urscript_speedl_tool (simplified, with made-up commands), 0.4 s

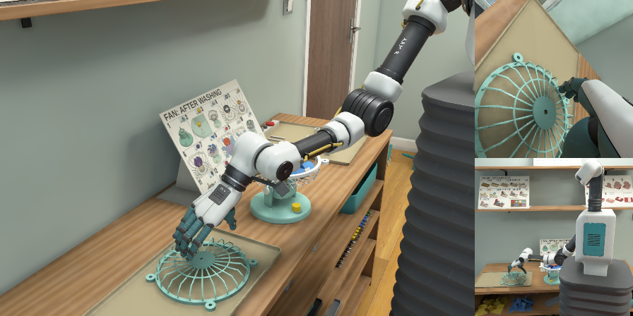R -71 561 802, -20 97 16, -65 -1 -76, 96, tips 15 -25 116, 21 118 116, 4 118 118, -12 119 114, -28 116 94. Base. Camera 627, -1 41 91, 100 2 0

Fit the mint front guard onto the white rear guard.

speedl(in_tool([0.020, 0.068, 0.009, 0.04, 0.00, 0.11]), a=5)
rq_move(0)
set_thumb([0.000, 0.002, 0.002])
set_index([0.000, 0.000, 0.000])
set_middle([0.000, 0.001, 0.000])
set_ring([0.000, 0.000, 0.000])
set_little([0.000, 0.000, 0.000])
set_base([0.000, 0.000, 0.000])
